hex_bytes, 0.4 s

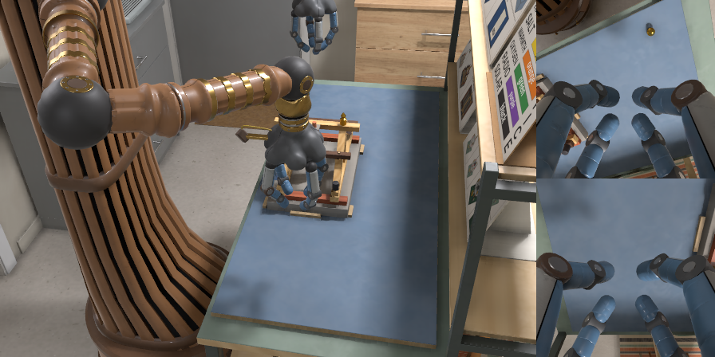R 17 831 1019, 0 100 0, 85 0 53, 42, tips 0 -31 178, 30 0 179, 0 30 179, -31 0 179. L 98 821 1726, 0 100 -1, -16 1 99, 29, tips 0 24 179, 23 0 178, 0 -24 179, -24 0 179. Base. Camera 1052, -3 61 79, 100 5 0

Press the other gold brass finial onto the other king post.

7FF805802800800800C918008008008008008008008008008008008007F9AA4C757FE803919DA3800800800800800800800800800800800800800800800
